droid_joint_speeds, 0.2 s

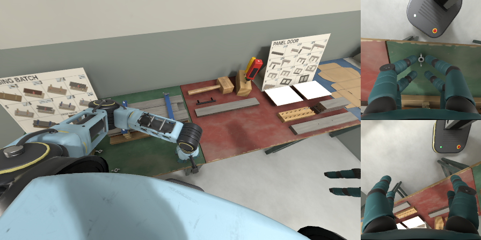R joints 81 121 -62 139 108 -99 -69, 245 -403 291, 0 0 -100, 0 100 0, 112, tips 19 -66 131, 19 66 131, -19 66 131, -19 -66 131. L joints 54 28 -89 125 54 -95 38, 271 32 58, 0 0 -100, -53 85 0, 14, tips 19 15 131, 19 -15 131, -19 -16 131, -19 15 131. Torso joints 734. Base. Head 16 58. Camera 118 17 620, 51 15 -85, 27 -96 0

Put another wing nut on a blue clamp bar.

[0.00, 0.00, 0.00, 0.00, 0.00, 0.00, 0.00, 0.00, 0.000, 0.000, 0.000, 0.000, 0.000, 0.000, 0.000, 0.000, 0.000, 0.000, 0.000, 0.000, -0.10, 0.07, -0.09, -0.12, -0.17, 0.20, -0.07, 0.87, 0.000, 0.000, 0.000, 0.000, 0.000, 0.000, 0.000, 0.000, 0.000, 0.000, 0.000, 0.000, 0.000, 0.000, 0.000, 0.00, 0.00, 0.00]
